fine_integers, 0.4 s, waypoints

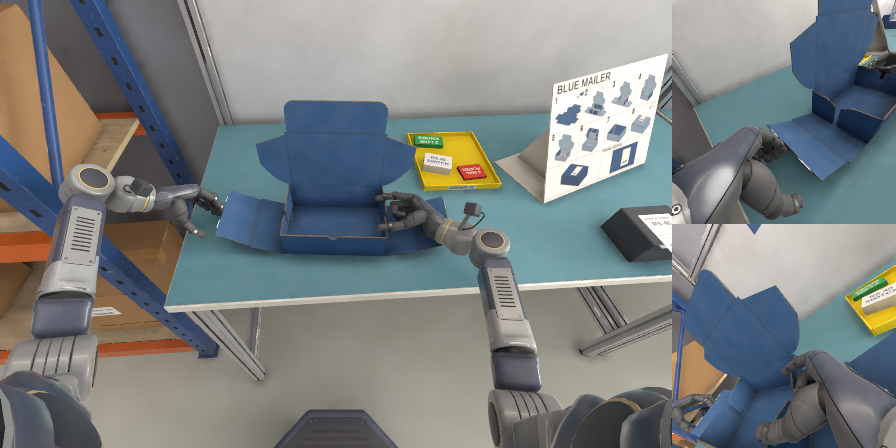R 560 -107 973, 3 98 -20, 100 -3 0, 53, tips 24 -1 125, 20 91 127, 7 44 72, -10 41 64, -22 39 58. L 548 302 954, -18 -44 -88, -93 37 1, 59, tips 15 -10 124, 21 -84 125, 4 -84 125, -12 -85 122, -27 -87 109. Base. Head 0 52. Camera 105 2 1508, 62 0 -78, 0 -100 0
56045,-10690,97335,-13795,-13370,-11288,5311,2362,-80,12493,1976,9106,12673,664,4358,7221,-968,4054,6403,-2164,3892,5784,54756,30231,95433,15228,-22372,3762,5858,1510,-1030,12446,2124,-8381,12529,435,-8395,12521,-1244,-8490,12195,-2735,-8697,10919,0,0,0,33,9028

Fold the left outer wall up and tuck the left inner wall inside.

56195,-10562,96278,-13883,-13267,-11101,5486,1457,-108,12440,1468,9469,12566,665,4357,7223,-974,4062,6441,-2065,3891,5881,54776,28924,96888,14605,-23202,3835,5883,1526,-1080,12444,2121,-8323,12527,432,-8400,12518,-1247,-8470,12194,-2730,-8681,10923,0,-5,2,24,9024
